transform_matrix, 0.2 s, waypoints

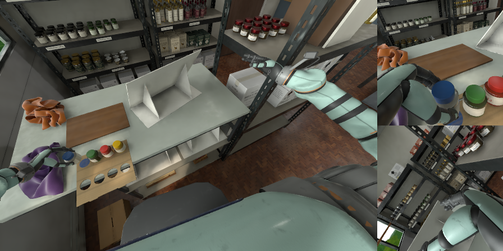R 462 -374 339, 42 90 10, 89 -40 -22, 81, tips 13 -10 103, 18 89 104, 3 90 105. L 415 365 74, 9 -58 -81, -99 -16 0, 40, tips 13 -12 105, 17 -65 105, 3 -65 105. Base. Camera 87 -23 585, 54 -19 -82, -30 -95 2
right matrix: 0.158 0.892 0.424 0.462 -0.182 -0.396 0.900 -0.374 0.970 -0.220 0.100 0.339; gripper: 0.081; thumb: 0.013 -0.010 0.103; index: 0.018 0.089 0.104; middle: 0.003 0.090 0.105
left matrix: 0.125 -0.988 0.092 0.415 -0.801 -0.155 -0.578 0.365 0.585 -0.002 -0.811 0.074; gripper: 0.040; thumb: 0.013 -0.012 0.105; index: 0.017 -0.065 0.105; middle: 0.003 -0.065 0.105
base: 0.000 0.000 0.000

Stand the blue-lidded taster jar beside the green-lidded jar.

right matrix: 0.159 0.891 0.424 0.462 -0.183 -0.396 0.900 -0.375 0.970 -0.221 0.101 0.339
left matrix: 0.126 -0.988 0.091 0.411 -0.802 -0.155 -0.576 0.368 0.583 0.000 -0.812 0.069; gripper: 0.025; thumb: 0.014 -0.026 0.103; index: 0.017 -0.056 0.104; middle: 0.003 -0.059 0.104
